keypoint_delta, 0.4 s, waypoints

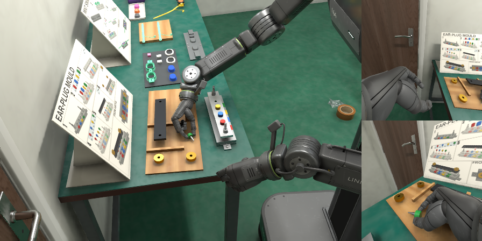R -30 793 827, 34 67 -66, -89 0 -45, 7, tips 13 24 105, 13 51 105, 5 37 62, -8 34 55, -18 33 49. L 69 660 556, -29 73 61, 90 0 43, 18, tips 12 -18 104, 13 -61 106, 5 -36 62, -9 -34 55, -18 -33 50. Base. Camera 812, -5 66 75, 100 7 0

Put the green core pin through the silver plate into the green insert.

R501469500493501497505501503t501515495i502487495m500500496r500500496l500500497 L500500500504500502496500498t500501500i500500500m500500500r500500499l500500500
